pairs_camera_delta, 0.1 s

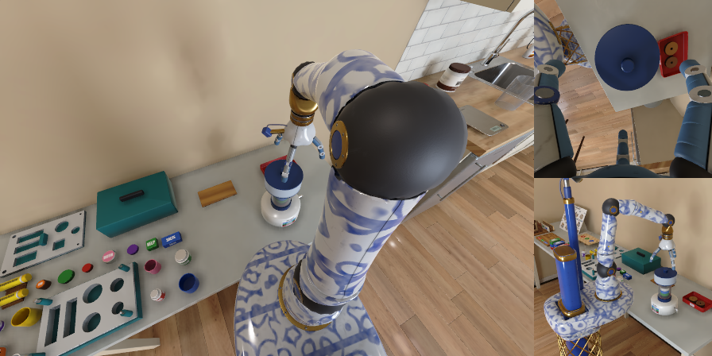R 87 -62 646, -1 60 80, 40 -73 55, 142, tips 0 -90 142, 77 44 143, -77 44 142. Base. Head -17 53. Camera 829, 0 -61 -80

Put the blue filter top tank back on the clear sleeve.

position x=+41 y=+1 z=-19 rotation rx=+0.0 ry=-14.8 rz=-20.2 thumb thumb_x=+0 thumb_y=+0 thumb_z=+0 index index_x=+0 index_y=+0 index_z=+1 middle middle_x=+0 middle_y=+0 middle_z=+1 | base forward=+0 left=+0 turn_left=+0.0
